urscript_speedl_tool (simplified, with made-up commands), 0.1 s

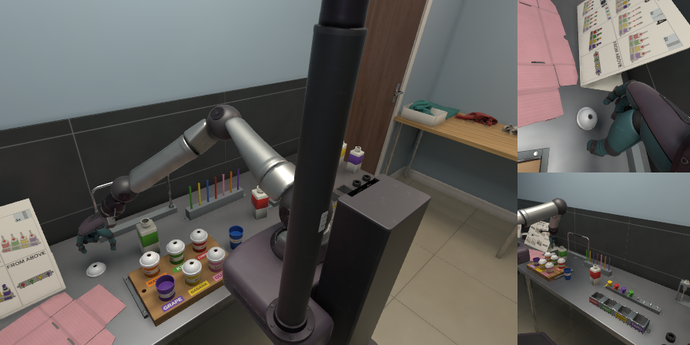R -470 718 682, 1 100 0, -98 1 -20, 47, tips 15 5 124, 15 89 126, 6 43 74, -10 40 66, -21 39 60. Base. Camera 828, 3 52 86, 100 -5 0

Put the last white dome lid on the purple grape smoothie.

speedl(in_tool([-0.013, 0.058, 0.121, 0.00, 0.00, 0.00]), a=5)
rq_move(131)
set_thumb([0.000, 0.000, 0.000])
set_index([0.000, 0.000, 0.000])
set_middle([0.000, 0.000, 0.000])
set_ring([0.000, 0.000, 0.000])
set_little([0.000, 0.000, 0.000])
set_base([0.000, 0.000, 0.00])
